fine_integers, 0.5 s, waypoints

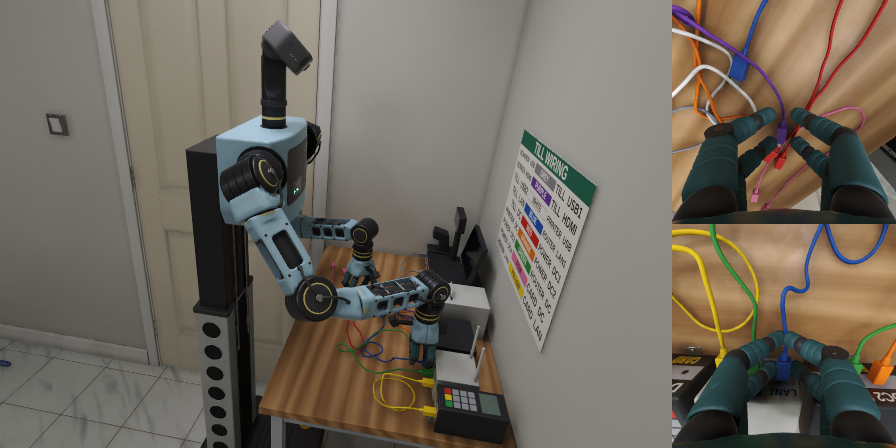R 486 -156 48, 1 0 -100, -7 100 -1, 0, tips 19 -4 131, 19 5 131, -19 13 131, -19 -14 130. L 297 93 57, 0 1 -100, -80 -60 -1, 14, tips 18 14 131, 19 -16 130, -19 -15 131, -19 15 131. Base. Camera 367 -1021 798, -13 90 -41, 98 17 6
48601,-15640,4766,-1019,31293,-76,0,1923,-425,13146,1857,540,13083,-1857,1261,13059,-1857,-1361,13036,29711,9301,5729,-27999,13990,70,1405,1835,1427,13082,1857,-1598,13044,-1857,-1538,13069,-1857,1542,13060,0,0,0

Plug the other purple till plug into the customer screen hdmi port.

49250,-15646,4826,-994,31200,-61,0,1896,2575,10958,1857,-3436,9786,-1857,-2803,10063,-1857,2613,10155,30403,8810,1729,-29137,11594,-1,1233,1836,1441,13147,1857,-1419,13083,-1857,-1445,13108,-1857,1474,13100,6,4,-1
